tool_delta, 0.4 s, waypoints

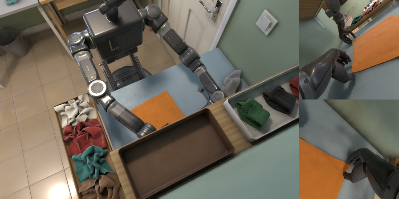R -6 1018 161, -15 94 30, 43 33 -84, 37, tips 15 21 124, 21 72 125, 4 73 125, -12 73 122, -28 75 110. L 198 1015 277, -25 94 -23, 70 34 62, 39, tips 15 -21 124, 21 -74 125, 4 -74 125, -12 -73 122, -28 -75 109. Base. Camera 1043, -3 92 40, 100 3 0

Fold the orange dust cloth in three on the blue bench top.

R498501494496500500499t500500500i500500500m500500500r500500500l500500500 L497504492498500498497t500499500i500501500m500502500r500500500l500501500 B500500500
